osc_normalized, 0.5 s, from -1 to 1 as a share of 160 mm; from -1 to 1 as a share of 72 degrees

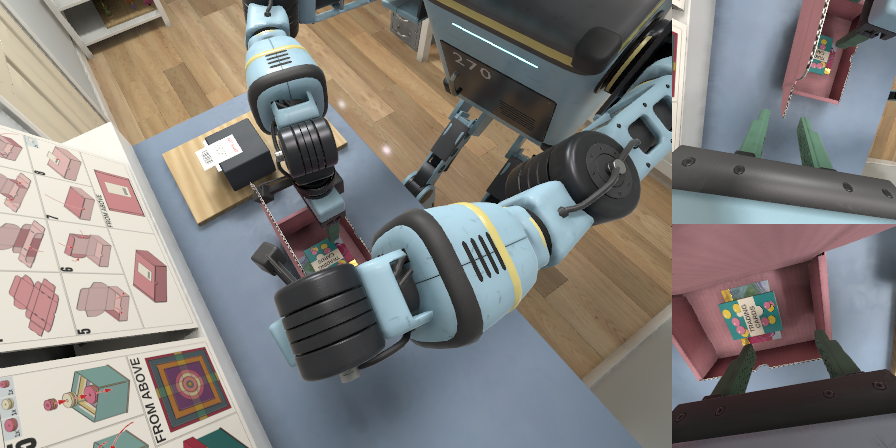R 549 -41 96, 0 0 -100, -21 -98 0, 72. L 679 126 210, -9 -25 -96, -98 19 4, 35. Camera 723 239 687, -28 -38 -88, -73 68 -6

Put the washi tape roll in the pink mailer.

[-0.367, -0.580, 0.010, 0.002, 0.000, -0.011, -0.11, 0.000, 0.000, 0.000, 0.000, 0.000, 0.000, 0.37]
